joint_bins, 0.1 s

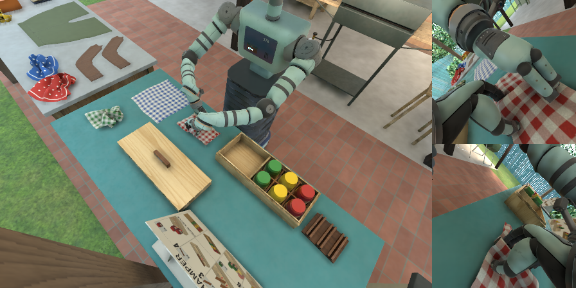R joints 52 26 -43 85 93 -81 -15, 487 -5 792, 0 -1 -100, 6 100 -1, 28, tips 13 20 103, 18 61 105, 3 61 105. L joints 65 13 -36 51 100 -87 -37, 564 -11 793, 0 0 -100, 5 100 0, 43, tips 13 -11 104, 18 -66 105, 4 -67 105. Torso joints 219. Base. Camera 999 469 1646, -45 -33 -83, -67 74 7

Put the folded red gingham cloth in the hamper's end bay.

128 128 128 128 128 128 128 98 128 128 128 128 129 129 128 128 128 128 128 128 128 128 128 128 119 128 125 128 128 129 128 128 127 128 128 128 128 128
